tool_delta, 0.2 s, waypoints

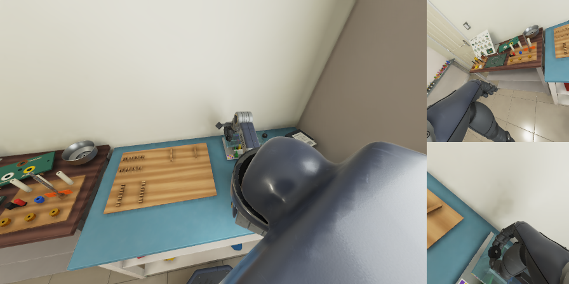R 88 601 656, 0 100 0, -25 0 97, 21, tips 14 27 124, 23 64 125, 7 63 125, -10 40 61, -21 40 55. L -496 318 -193, 0 100 0, 79 0 -62, 96, tips 15 12 123, 21 -106 124, 4 -106 125, -13 -107 122, -28 -104 102. Base. Head -52 44. Camera 692, 0 70 72, 100 0 0

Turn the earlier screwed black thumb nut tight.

R501500500500500516484t506537483i498478491m498480490r500500497l500500498 L500500500500500500500 B500500500
